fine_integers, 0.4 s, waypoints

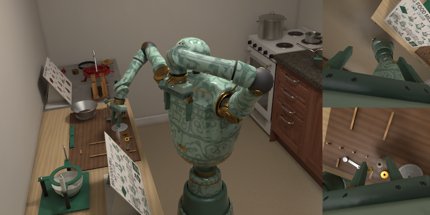R 240 -516 129, 34 4 -94, 11 -99 0, 45. L 355 230 545, 7 0 -100, 0 -100 0, 110. Base. Camera 1057 1117 1168, -51 -72 -47, -79 60 -6
24032,-51568,12873,-30665,-1658,-5454,4497,35494,22977,54540,-31378,-57,-1056,11000,0,0,0

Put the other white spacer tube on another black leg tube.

24108,-51364,12979,-30696,-1667,-5441,4497,35581,23289,54466,-31411,-60,-1054,11000,-277,-457,-127
